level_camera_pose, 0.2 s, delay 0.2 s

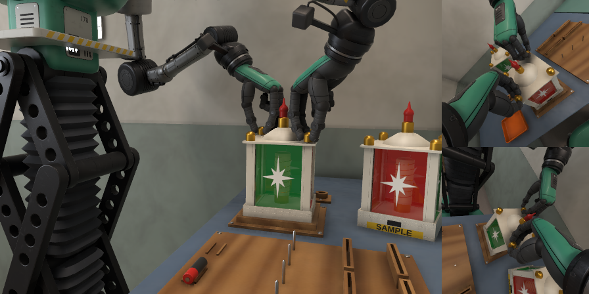R 154 54 613, 1 100 0, -41 0 91, 12, tips 17 33 124, 24 60 125, 6 60 124, -9 41 57, -22 41 52. L 86 54 745, 1 100 0, -89 1 45, 12, tips 15 -32 124, 24 -60 125, 6 -59 125, -10 -42 57, -22 -41 51. Base. Camera 1028, 0 13 99, 100 0 0
R538514403501600500459500591012t500500500i500500500m500500500r500500500l500500500 L522513436501600500411501545012t500500500i500500500m500500500r500500500l500500500 B500500500

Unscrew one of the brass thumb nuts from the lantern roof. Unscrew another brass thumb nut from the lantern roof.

R538513403506600504509495599017t499498500i500503500m500502500l501500500 L522513436495600501446496584019t500502500i500497500m500497500l501500501
